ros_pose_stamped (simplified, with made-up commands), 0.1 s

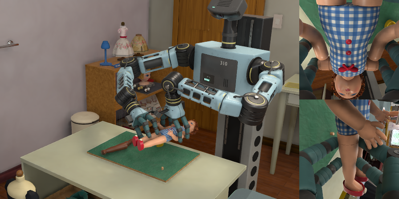R 507 -5 116, 10 86 -50, 17 48 86, 21, tips 18 -20 130, 19 18 130, -19 16 130, -19 -17 130. L 413 32 122, -18 -5 -98, -16 -98 8, 95, tips 17 55 131, 19 -57 131, -19 -55 131, -19 52 131. Base. Camera 1448 972 733, -65 -69 -32, -73 68 2
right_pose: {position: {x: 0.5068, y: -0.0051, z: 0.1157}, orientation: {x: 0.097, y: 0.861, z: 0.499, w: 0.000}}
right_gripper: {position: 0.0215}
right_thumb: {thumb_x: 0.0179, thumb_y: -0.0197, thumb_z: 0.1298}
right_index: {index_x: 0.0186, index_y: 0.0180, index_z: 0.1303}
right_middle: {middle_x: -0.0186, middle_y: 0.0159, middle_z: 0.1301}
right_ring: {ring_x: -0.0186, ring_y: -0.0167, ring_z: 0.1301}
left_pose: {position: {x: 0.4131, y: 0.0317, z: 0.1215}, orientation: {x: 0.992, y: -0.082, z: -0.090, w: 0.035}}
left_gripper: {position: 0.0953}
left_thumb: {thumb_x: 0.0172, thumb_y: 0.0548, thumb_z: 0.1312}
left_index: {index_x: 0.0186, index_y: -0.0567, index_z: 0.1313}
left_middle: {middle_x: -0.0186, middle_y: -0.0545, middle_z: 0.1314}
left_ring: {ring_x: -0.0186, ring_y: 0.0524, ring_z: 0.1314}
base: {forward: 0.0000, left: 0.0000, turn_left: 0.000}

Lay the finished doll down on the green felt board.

right_pose: {position: {x: 0.5041, y: -0.0033, z: 0.1161}, orientation: {x: 0.093, y: 0.861, z: 0.499, w: -0.007}}
right_gripper: {position: 0.0068}
right_thumb: {thumb_x: 0.0185, thumb_y: 0.0069, thumb_z: 0.1170}
right_index: {index_x: 0.0186, index_y: -0.0228, index_z: 0.1034}
right_middle: {middle_x: -0.0186, middle_y: -0.0229, middle_z: 0.1041}
right_ring: {ring_x: -0.0186, ring_y: 0.0230, ring_z: 0.1036}
left_pose: {position: {x: 0.4148, y: 0.0319, z: 0.1230}, orientation: {x: 0.993, y: -0.076, z: -0.087, w: 0.035}}
left_gripper: {position: 0.0803}
left_thumb: {thumb_x: 0.0177, thumb_y: 0.0197, thumb_z: 0.1303}
left_index: {index_x: 0.0196, index_y: -0.0017, index_z: 0.1243}
left_middle: {middle_x: -0.0176, middle_y: -0.0004, middle_z: 0.1235}
left_ring: {ring_x: -0.0176, ring_y: -0.0004, ring_z: 0.1223}
base: {forward: -0.0001, left: -0.0001, turn_left: 0.000}
